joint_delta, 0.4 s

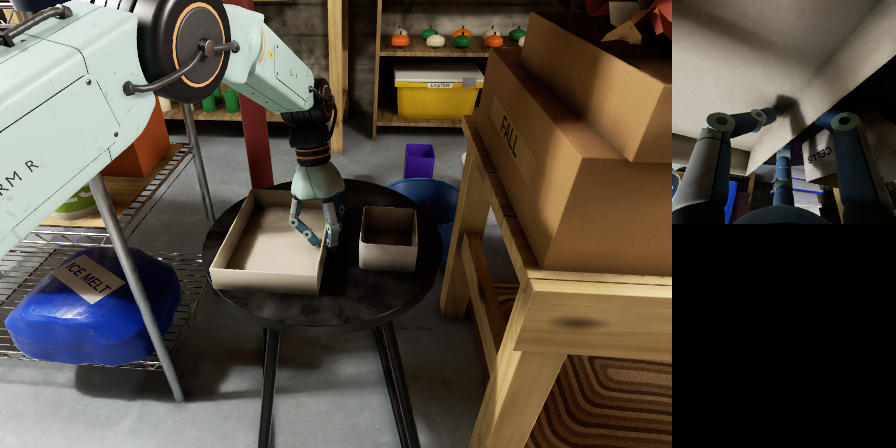R joints -27 55 57 -18 67 81, 565 241 564, -7 -24 -97, 71 -69 12, 29, tips 0 -19 144, 21 11 147, -21 12 147. Torso joints 23. Camera 179 -267 1051, 51 63 -58, 77 -64 -1

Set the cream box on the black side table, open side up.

R500501498500501499511t500486505i503502500m497502500
